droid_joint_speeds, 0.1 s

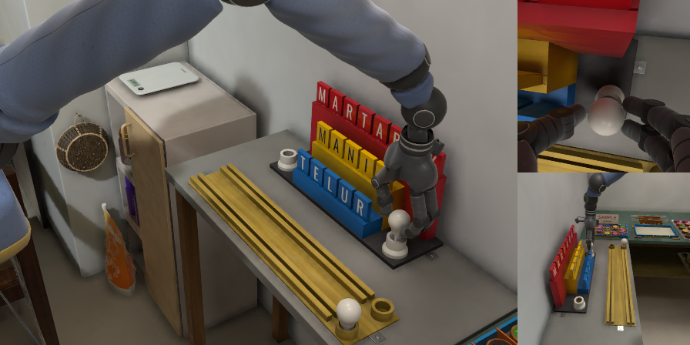R joints -26 131 -8 99 -38 32 -136, 672 -694 93, 8 10 -99, -20 -97 -11, 42, tips 0 -33 177, 15 32 178, -15 32 178. Torso joints 570. Camera -241 -1166 841, 61 57 -54, 68 -73 0

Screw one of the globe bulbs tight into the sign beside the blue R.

[-0.05, 0.06, -0.05, -0.04, 0.08, 0.10, -0.39, 0.78, 0.000, 0.028, 0.000, 0.000, -0.021, 0.000, 0.000, -0.016, 0.005, 0.000]
